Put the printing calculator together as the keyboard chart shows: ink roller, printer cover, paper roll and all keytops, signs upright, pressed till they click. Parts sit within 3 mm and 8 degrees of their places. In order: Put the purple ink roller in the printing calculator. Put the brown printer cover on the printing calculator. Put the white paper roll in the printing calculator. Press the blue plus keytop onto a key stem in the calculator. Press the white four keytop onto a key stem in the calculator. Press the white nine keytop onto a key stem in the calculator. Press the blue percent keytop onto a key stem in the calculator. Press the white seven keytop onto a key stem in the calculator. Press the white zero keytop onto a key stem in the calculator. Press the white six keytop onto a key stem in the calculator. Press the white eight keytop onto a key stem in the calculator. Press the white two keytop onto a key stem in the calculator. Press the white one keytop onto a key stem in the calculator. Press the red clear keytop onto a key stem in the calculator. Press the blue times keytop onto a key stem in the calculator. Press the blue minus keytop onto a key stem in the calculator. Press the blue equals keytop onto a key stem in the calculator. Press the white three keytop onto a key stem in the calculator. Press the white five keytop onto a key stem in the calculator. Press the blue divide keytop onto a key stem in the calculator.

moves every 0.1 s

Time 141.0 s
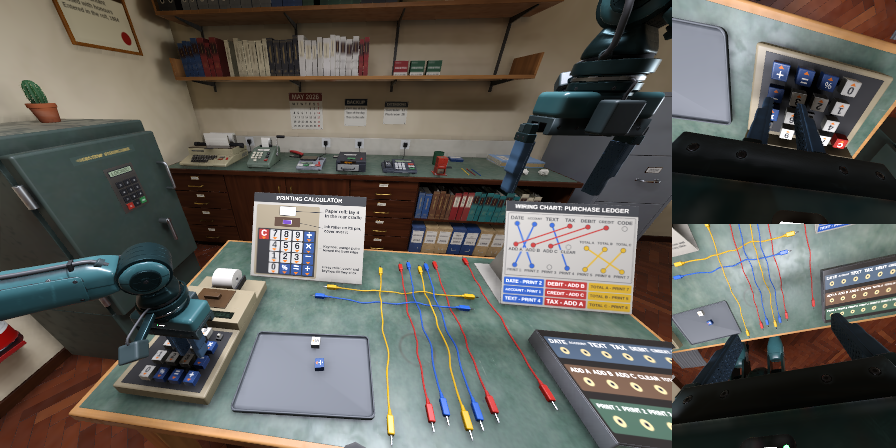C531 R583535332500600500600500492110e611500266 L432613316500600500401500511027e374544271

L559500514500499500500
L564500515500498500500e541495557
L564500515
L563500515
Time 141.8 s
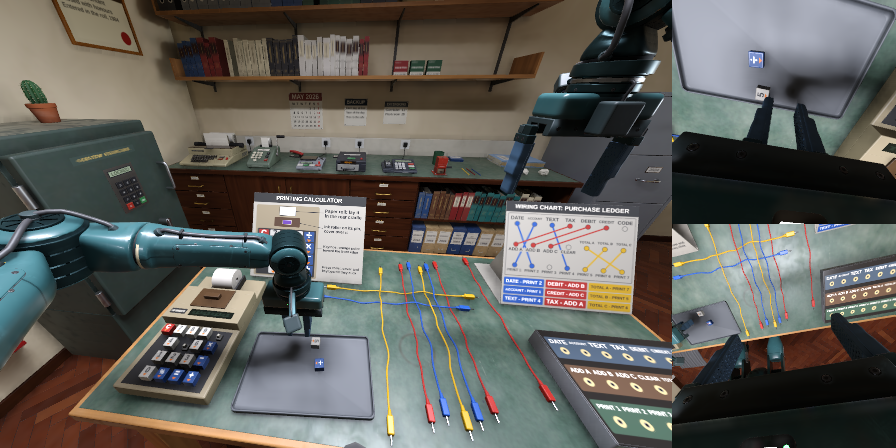C531 R583536332500600500600500492110e610500266 L483616327500600499400500506027e412545309

L520524505501499500500
L507518502
L501507501
hold
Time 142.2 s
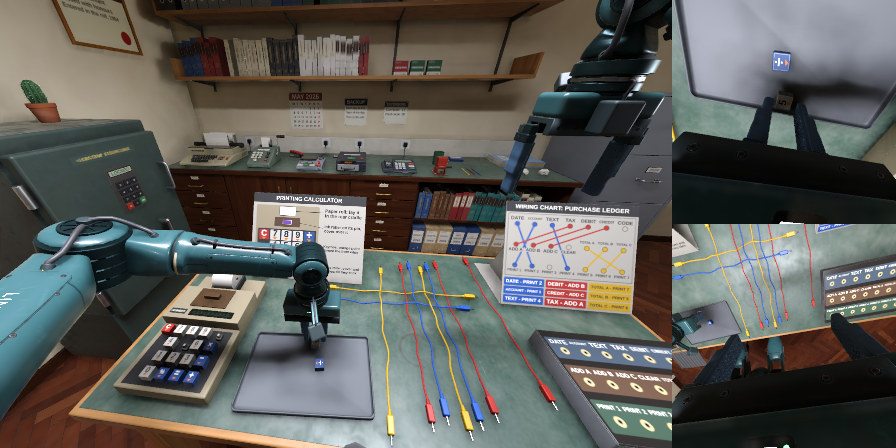C531 R583536332500600500600500492110e610500266 L489623329500600500400500506027e418548312

hold
hold
hold
L500505500
L500510501
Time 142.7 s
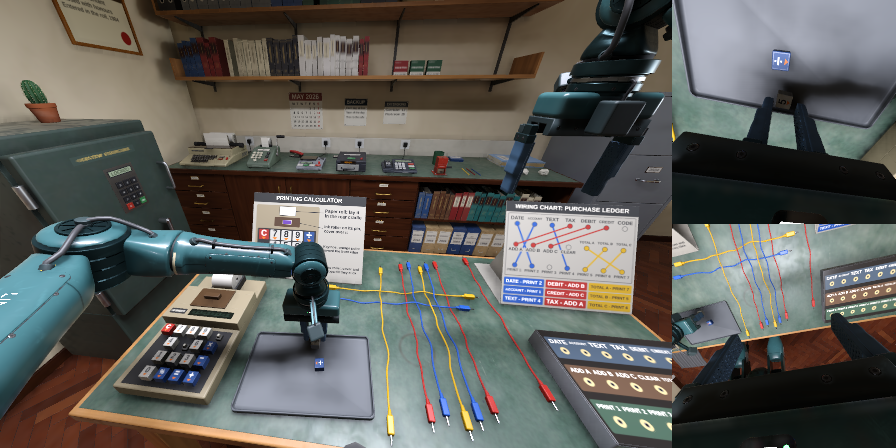C531 R583536332500600500600500492110e610500266 L489624329500600500400500506027e418549312

L500512500
L500510500
hold
L500502500500500500486
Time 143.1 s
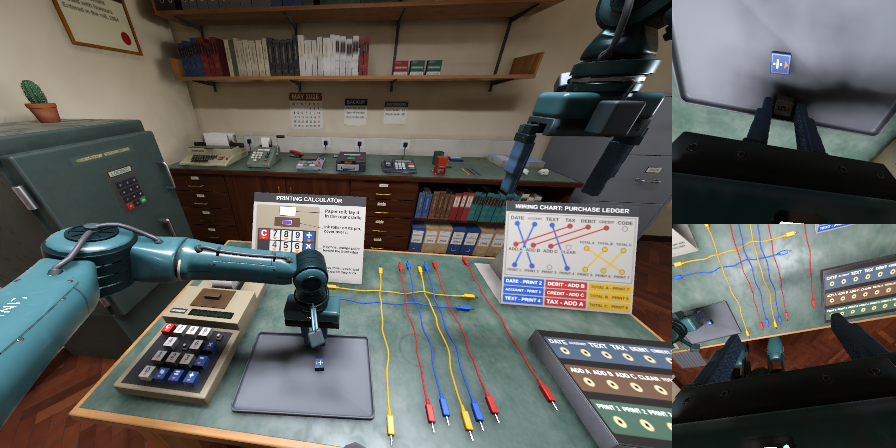C531 R583536332500600500600500492110e610500266 L489628329500600500400500506027e419551312

hold
hold
hold
L500498500
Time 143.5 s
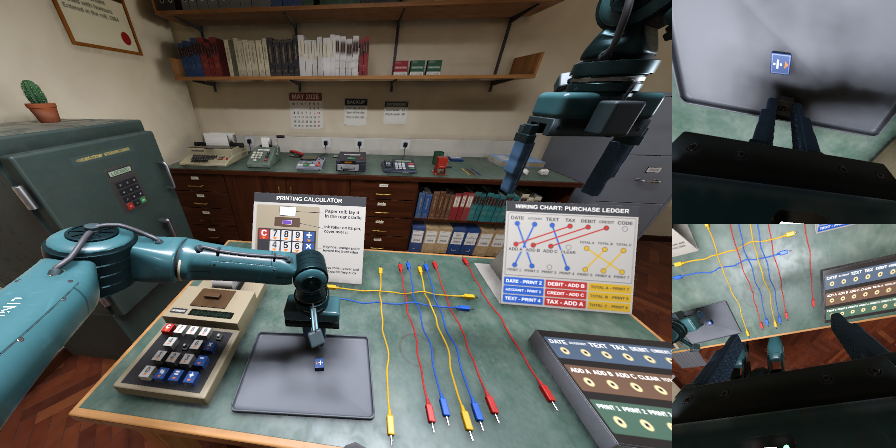C531 R583536332500600500600500492110e610500266 L489628329500600500400500506019e419551312

L499486500500496500493
L495472500500491500504
L480464498500480500500
Re500501500 L463465496500470500500e463480484
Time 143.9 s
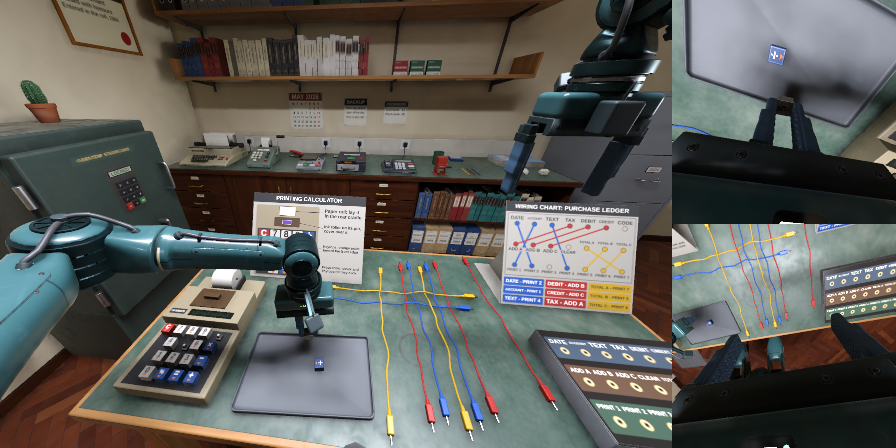C531 R583536332500600500600500492110e610500266 L483616329500600501401500485019e414546310

L447476495500465500500e452485475
L439488494499464500500e447491467
L435497494499463500500
L434500493499463500500
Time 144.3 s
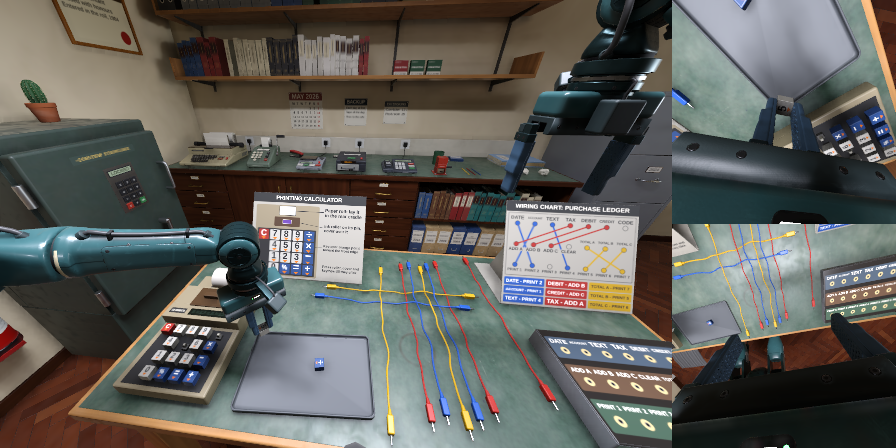C531 R583535332500600500600500492110e610500266 L458611326500600500422500437019e393542297

L435500494500463500500
L435500494500463500500
L437500494499464501500
L440501494499466501500
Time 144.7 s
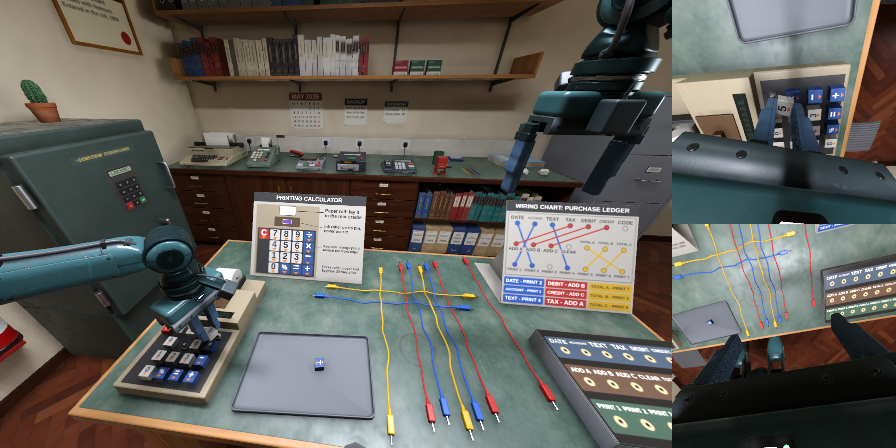C531 R583535332500600500600500492110e611500266 L431611324500600500465500406019e377544277

L452504495500473501500
L465507496500479500500
L482506498500489500500
hold
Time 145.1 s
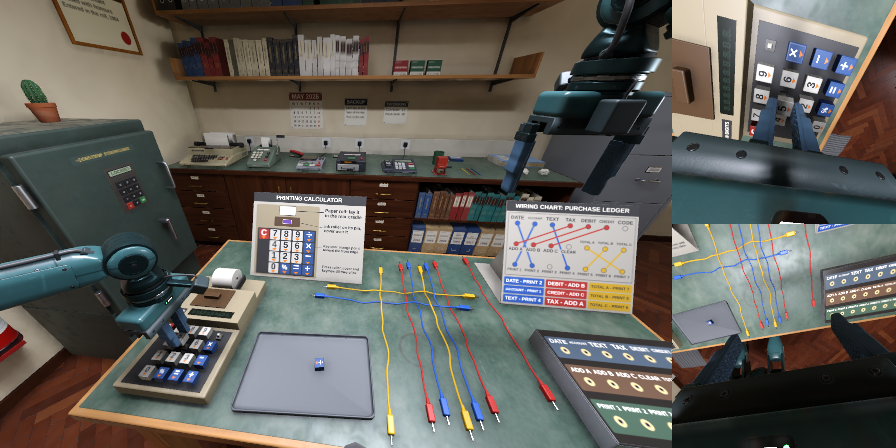C531 R583535332500600500600500492110e611500266 L419613322500600500489500401019e371545265

hold
hold
hold
L500505500
L499509500
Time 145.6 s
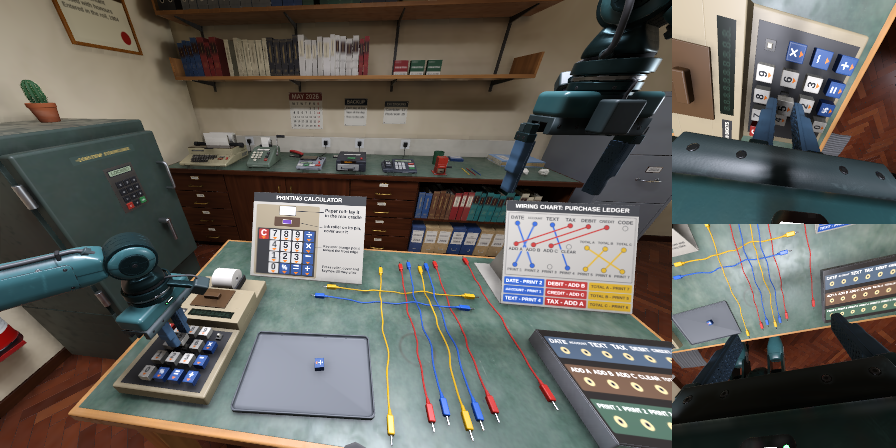C531 R583535332500600500600500492110e610500266 L419614322500600500489500401019e371546266

L499510500
L500507500
L500504500e500498502
Le500497501
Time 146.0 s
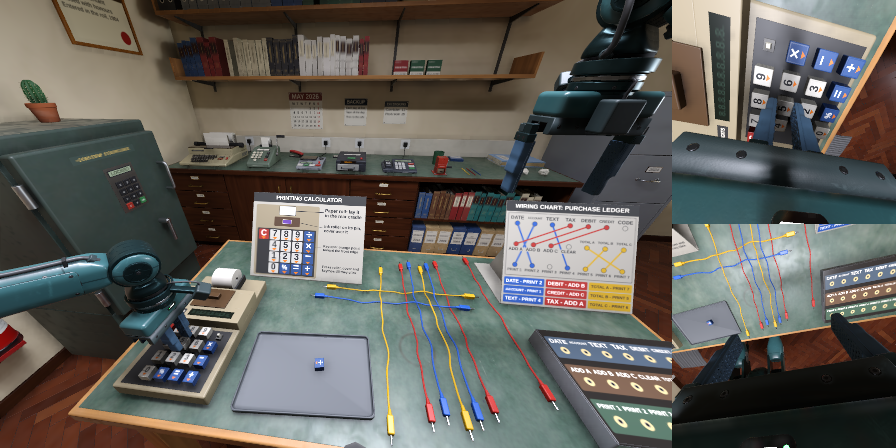C531 R583535332500600500600500492110e610500266 L419617322500600500489500401019e371546266

hold
hold
L500500500500499500510
L500500500500499500504
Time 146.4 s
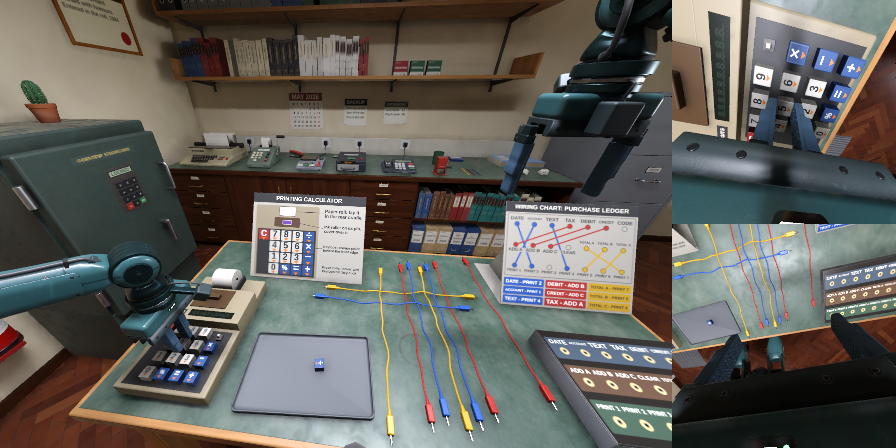C531 R583536332500600500600500492110e611501266 L419617322500600500489500401023e371546266

hold
hold
hold
L500498500
L500496500500500500490
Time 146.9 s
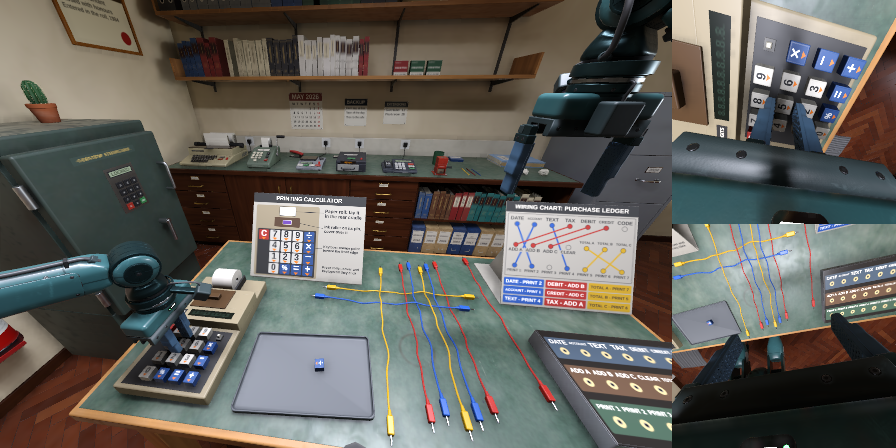C531 R583536332500600500600500492110e611501266 L419617322500600500490500401023e371546266

L500496500
hold
hold
hold
L500503500
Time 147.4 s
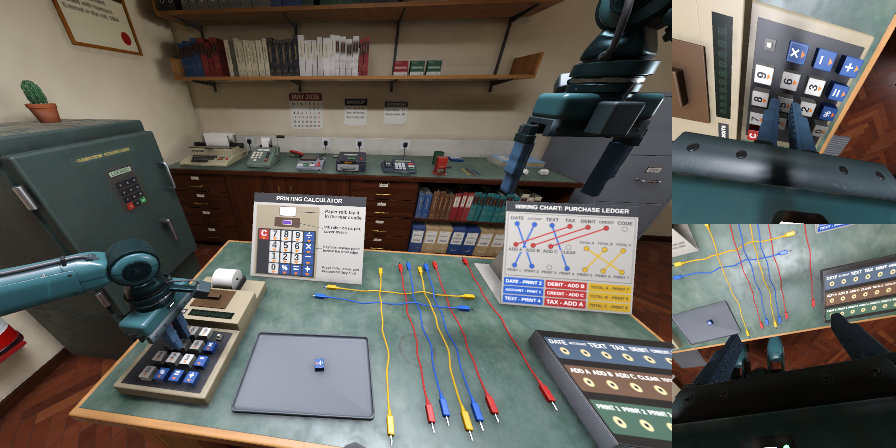C531 R583536332500600500600500492110e611501266 L419616322500600500490500401013e371546266

L500506500
L500508500
L500508500
L500508500
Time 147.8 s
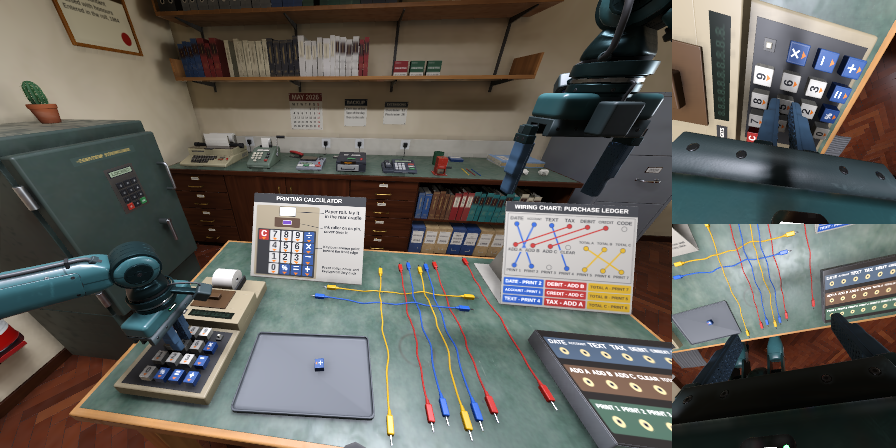C531 R583536332500600500600500492110e610501266 L419618323500600501490501401013e371546267

hold
hold
L500502500
L500497500499501500514
L500492500
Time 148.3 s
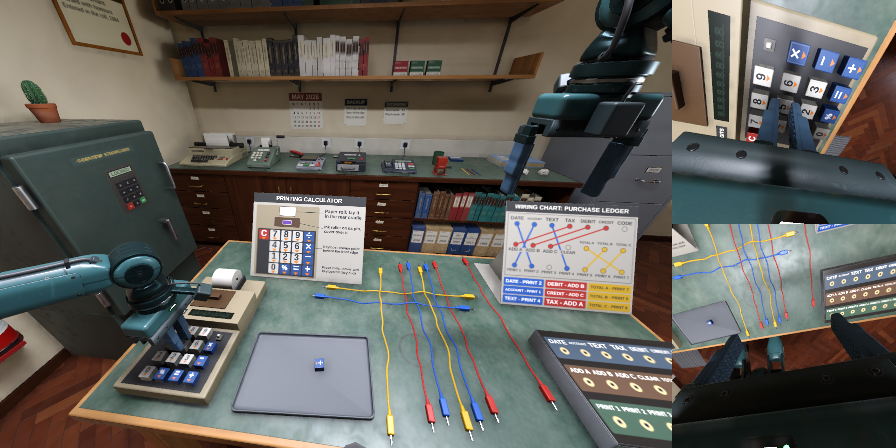C531 R583536332500600500600500492110e611501265 L419617322500600500489500401016e371546266

L503487499500500500500
L516491498501499500500
L531496498501498500500
Re499500500 L547500497500497500500e515496532
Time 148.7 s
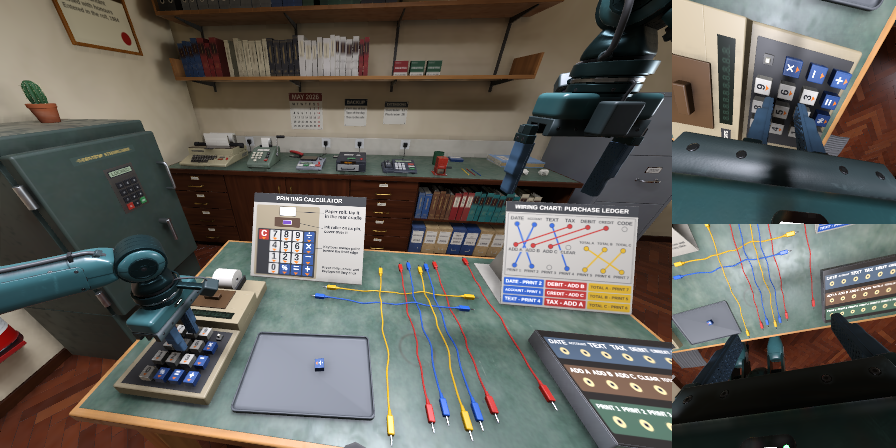C531 R583536332500600500600500492110e611501266 L425614322500600500490500400027e373546269

L556500496499496500500e522494541
L561500496500496500500
L561500496500496500500
L562500495500496499500
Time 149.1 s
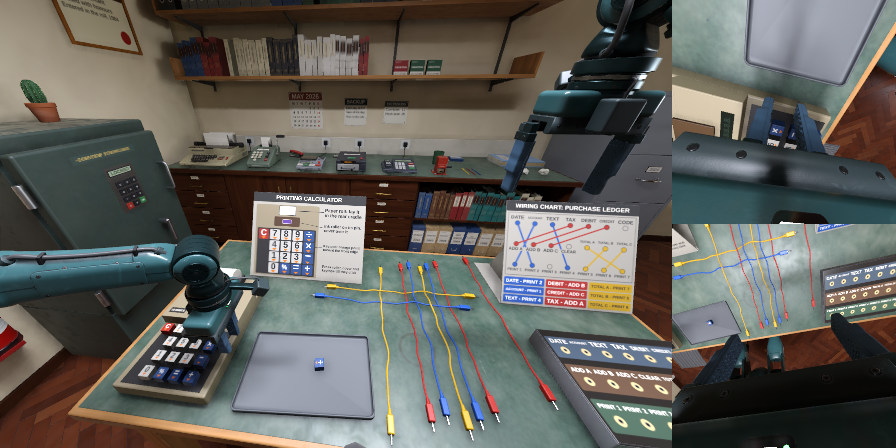C531 R583535332500600500600500492110e610500266 L449613320499600500496500400027e384543287

L562500495500496499500
L562500495500496500500e548501541
L561501496500496500500e551499537
L559507496500496499500e550503531
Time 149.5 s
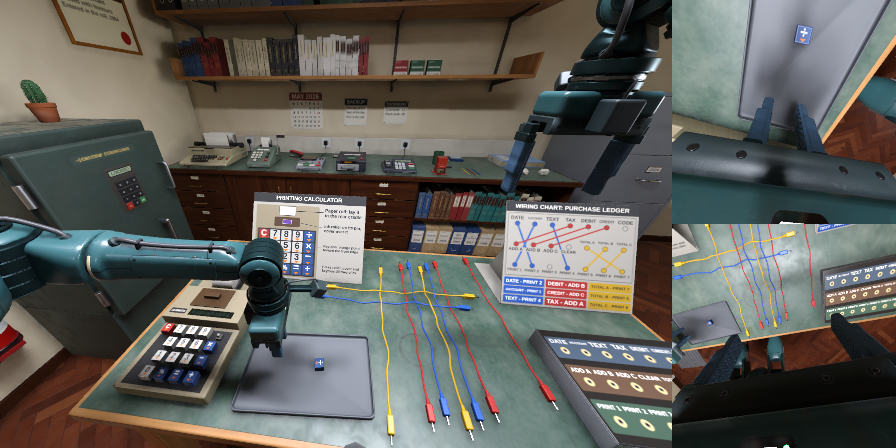C531 R583535332500600500600500492110e610500265 L475614318499600500502500400027e403544304

L552514495500497499500
L535521497500497499500
L518523499
L506516500
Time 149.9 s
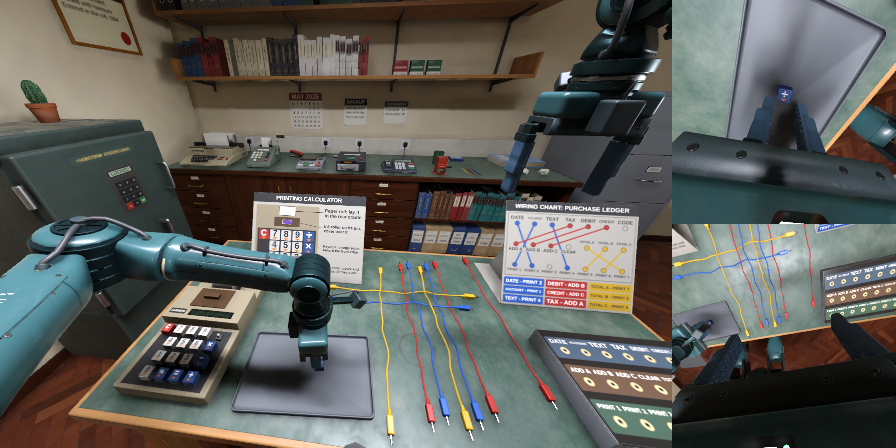C531 R583535332500600500600500492110e610500266 L491621317500600500506500400027e418549312

L502506500
hold
hold
L499505500
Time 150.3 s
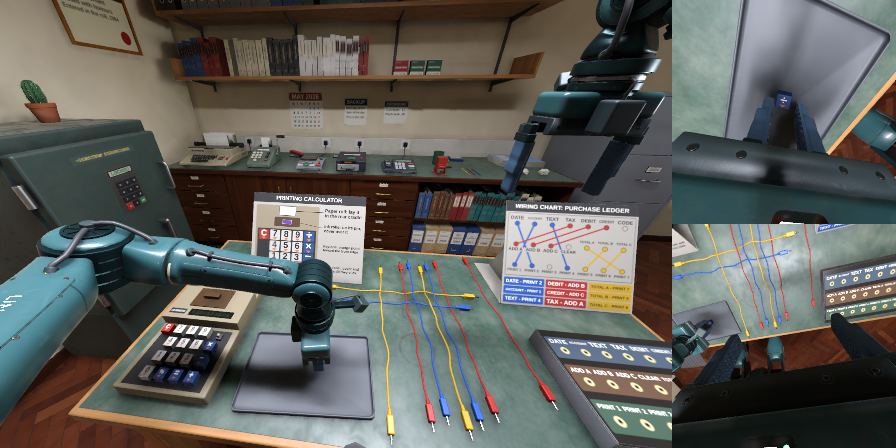C531 R583535332500600500600500492110e610500266 L492623317500600500506500400027e419550312

L499510500
L499511500
L500509500
L500506500
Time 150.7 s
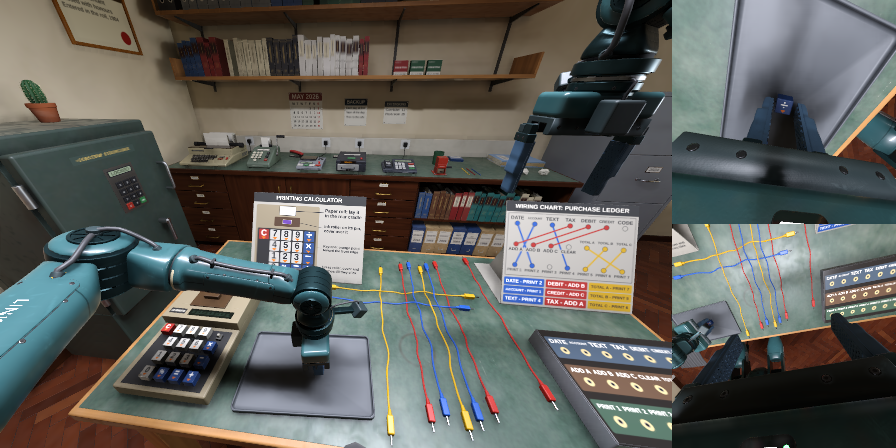C531 R583535332500600500600500492110e610500266 L491627317500600500506500400027e419552312

L500502500500500500486
hold
hold
hold
L500498500500499500500
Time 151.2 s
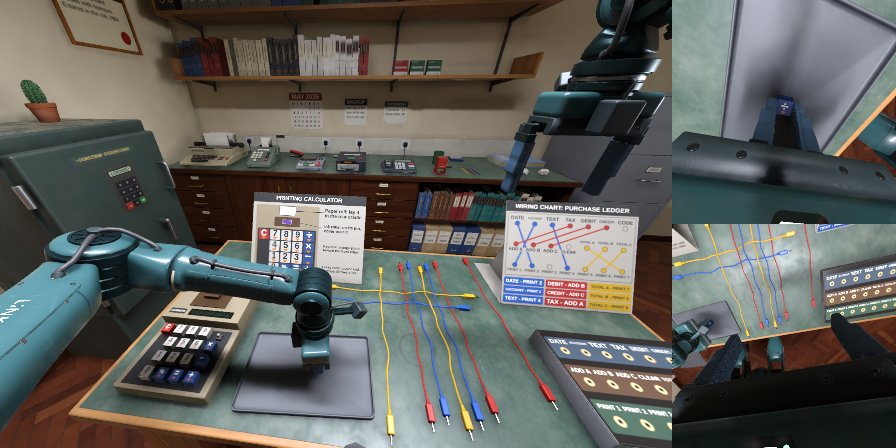C531 R583535332500600500600500492110e610500266 L491627317500600500506500400019e419552312

L499486500500495500493
L495472501500489500500
L479464504500478500504e478478493
L462465508500467500500
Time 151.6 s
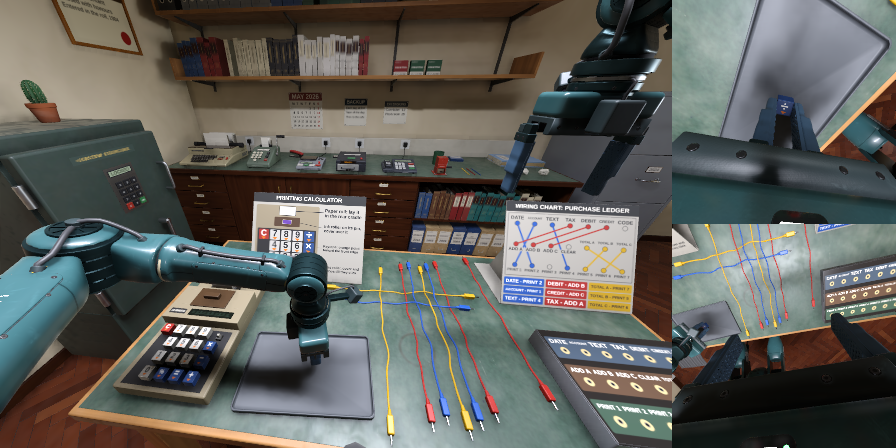C531 R583535332500600500600500492110e610500266 L488618317500600500523500403019e414547310

L446476511499461500500
L439489512499459500500
L435497512499459500500
L435499513500459501500e455498461
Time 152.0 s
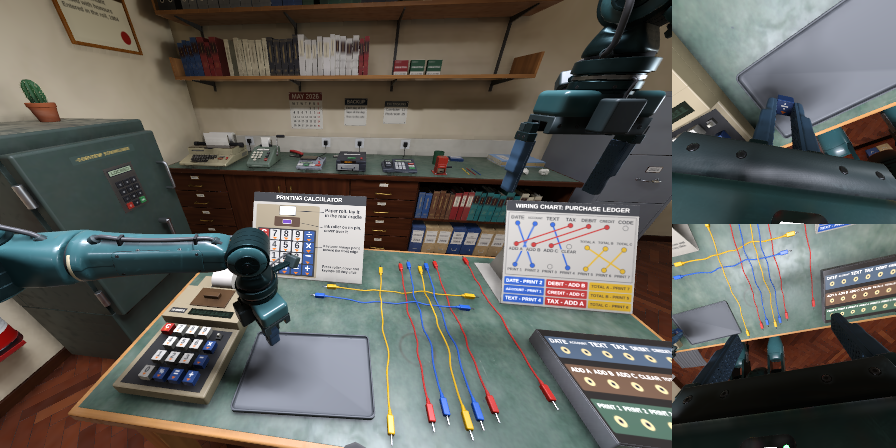C531 R583535332500600500600500492110e610500265 L464611322501600500573499432019e393544297

L436501513500460501500e463497462
L439501513500462501500
L452504510500469500500
L465507507500477500500
